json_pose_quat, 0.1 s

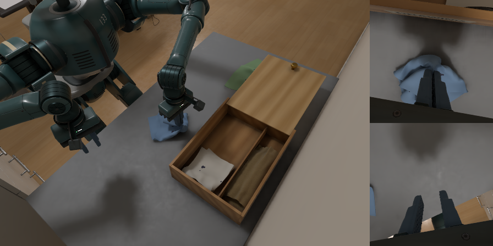R 359 -256 142, -1 1 -100, -28 -96 0, 28. L 474 2 64, 0 1 -100, -10 -99 -1, 2. Base. Camera 833 -355 739, -40 43 -80, 79 62 -6
{"right": {"position": [0.359, -0.256, 0.142], "rotation": [0.003, -0.990, 0.144, 0.003], "gripper": 0.028}, "left": {"position": [0.474, 0.002, 0.064], "rotation": [0.004, -0.999, 0.052, 0.000], "gripper": 0.002}, "base": [0.000, 0.000, 0.000]}

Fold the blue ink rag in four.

{"left": {"position": [0.486, 0.001, 0.054], "rotation": [0.004, -0.998, 0.056, 0.000]}}
